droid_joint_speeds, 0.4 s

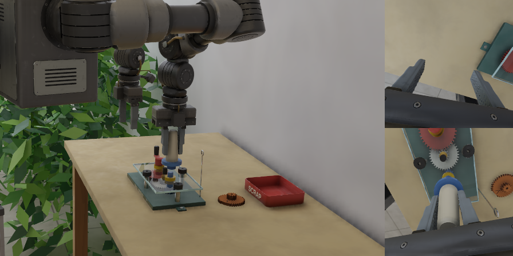R joints 93 4 -113 109 -68 -4 -63, 417 -47 140, 0 0 -100, 97 -24 0, 31. L joints 94 37 -115 116 -68 -7 -19, 448 259 142, 0 0 -100, -10 -100 0, 80. Torso joints 843. Base. Camera -437 -1348 627, 56 79 -26, 82 -56 5

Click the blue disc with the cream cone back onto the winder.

[-0.04, -0.06, -0.02, -0.08, 0.00, -0.02, -0.02, 1.00, 0.00, -0.01, 0.00, 0.00, 0.00, 0.00, 0.01, 0.27, 0.000, 0.000, 0.000, 0.000]
